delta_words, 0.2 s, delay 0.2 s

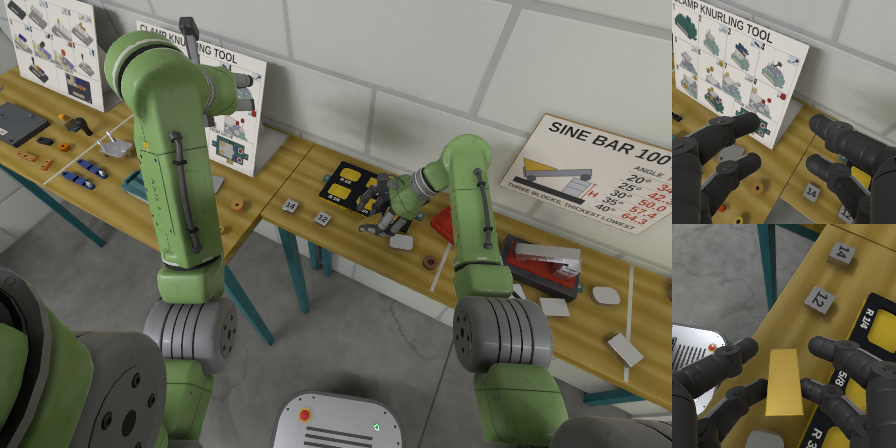R 76 637 419, -61 79 1, -5 -4 100, 38, tips 19 -27 147, 18 27 147, -18 18 145, -18 -19 145. L -197 372 504, -5 63 77, 100 0 7, 37, tips 18 26 147, 18 -27 146, -18 -26 147, -18 27 147. Base. Camera 722, 0 84 54, 100 0 0

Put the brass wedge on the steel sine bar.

R right 58 up 17 away 15 tipaway 3 ccw 25 tipright 14t500501500i500500500m500488495r500513495 L away 1 tipaway 0 close 1t500500500i500500500m500500500r500500500 B500500500
